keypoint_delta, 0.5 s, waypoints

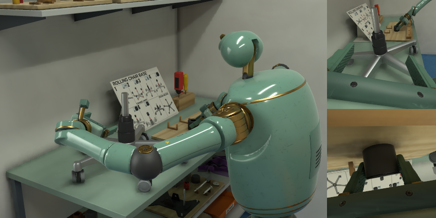R 140 706 1938, -76 63 18, -23 -1 -97, 57. L -227 472 1327, 33 16 93, 86 34 -37, 100. Base. Camera 750, -1 31 95, 100 2 0

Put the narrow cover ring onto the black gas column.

R499475499498500491503500510 L500500500503502499495499502 B500499500
